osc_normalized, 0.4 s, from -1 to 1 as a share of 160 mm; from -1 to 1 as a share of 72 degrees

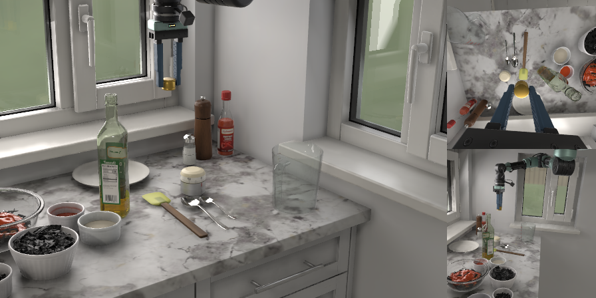R 405 170 308, -1 0 -100, -60 80 0, 31. Camera -1191 -170 710, 94 12 -33, 14 -99 1

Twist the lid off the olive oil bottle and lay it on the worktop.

[0.150, -0.238, -0.320, 0.001, -0.001, -0.499, 1.00]
